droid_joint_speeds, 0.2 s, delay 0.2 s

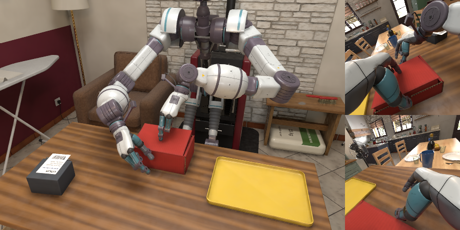R joints 76 23 -43 67 75 -53 22, 925 -18 77, -13 67 -73, 98 20 0, 38, tips 21 17 153, 21 98 155, 9 54 93. L joints 89 33 -71 109 38 -80 74, 748 -10 117, 4 -17 -99, -100 -2 -4, 58, tips 21 -5 153, 22 -112 155, 9 -55 92. Torso joints 484. Base. Camera 1627 307 699, -84 -27 -48, -30 95 -1

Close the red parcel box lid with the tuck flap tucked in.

[0.00, 0.00, 0.00, 0.00, 0.00, 0.00, 0.00, 0.65, 0.000, 0.000, 0.000, 0.000, 0.000, 0.000, 0.000, 0.000, 0.000, -0.03, 0.00, -0.01, -0.01, -0.01, 0.02, -0.01, 0.49, 0.000, 0.000, 0.000, 0.000, 0.000, 0.000, 0.000, 0.000, 0.000, 0.000, 0.000, 0.000, 0.00]
